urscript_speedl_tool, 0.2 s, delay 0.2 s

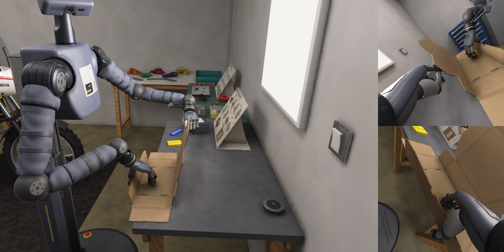R -197 666 988, -5 100 -5, 83 7 56, 71, tips 14 4 124, 21 90 125, 4 90 125, -12 89 122, -28 91 108. L 5 555 1258, 3 90 -43, -7 43 90, 0, tips 33 -78 95, 29 -110 121, 6 -40 64, -10 -37 59, -21 -37 55. Base. Camera 1487, 1 37 93, 100 -2 0

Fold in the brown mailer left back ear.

speedl(in_tool([0.000, 0.000, 0.000, 0.00, 0.00, 0.00]), a=5) # right
rq_move(58) # right
set_thumb([0.000, 0.000, 0.000]) # right
set_index([0.000, 0.000, 0.000]) # right
set_middle([0.000, 0.000, 0.000]) # right
set_ring([0.000, 0.000, 0.000]) # right
set_little([0.000, 0.000, 0.000]) # right
speedl(in_tool([-0.058, 0.178, 0.061, -0.20, -0.08, -0.10]), a=5) # left
rq_move(255) # left
set_thumb([0.000, 0.000, 0.000]) # left
set_index([0.000, 0.000, 0.000]) # left
set_middle([0.000, 0.000, 0.000]) # left
set_ring([0.000, 0.000, 0.000]) # left
set_little([0.000, 0.000, 0.000]) # left
set_base([0.000, 0.000, 0.00])
